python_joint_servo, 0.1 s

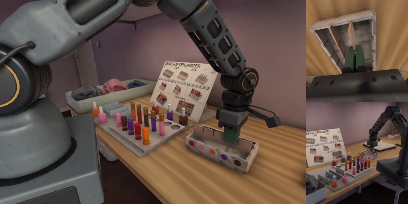R joints 5 51 88 0 41 63, 574 -42 75, 0 -1 -100, -92 -39 0, 2. Torso joints 517. Base. Camera 196 -352 358, 34 88 -33, 93 -38 -5
arm.servo_j([0.079, 0.887, 1.528, -0.009, 0.724, 1.098])
arm.gripper.move(0.002)
torso.move(0.517)
base.move(0.000, 0.000, 0.000)

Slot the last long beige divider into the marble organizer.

arm.servo_j([0.079, 0.905, 1.522, -0.008, 0.713, 1.098])
arm.gripper.move(0.000)
